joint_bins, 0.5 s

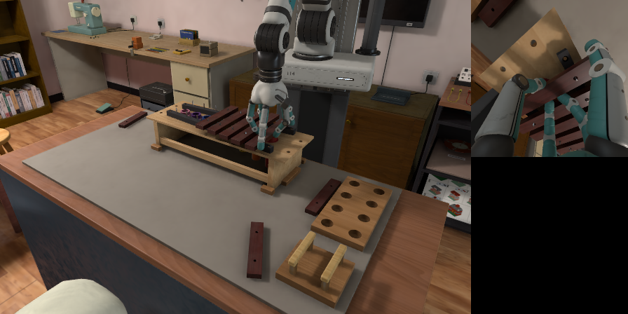R joints 6 18 125 1 38 98, 477 -38 153, -2 1 -100, -23 -97 0, 29, tips 0 -24 147, 89 -29 145, 14 18 146, -13 18 147, -89 -29 145. Torso joints 711. Base. Camera 1327 190 571, -81 -31 -50, -36 93 0

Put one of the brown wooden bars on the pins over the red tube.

127 128 128 128 128 129 64 128 112 133 129 128 127 129 139 130 125 141 131 126 128 127 128 128 128 128
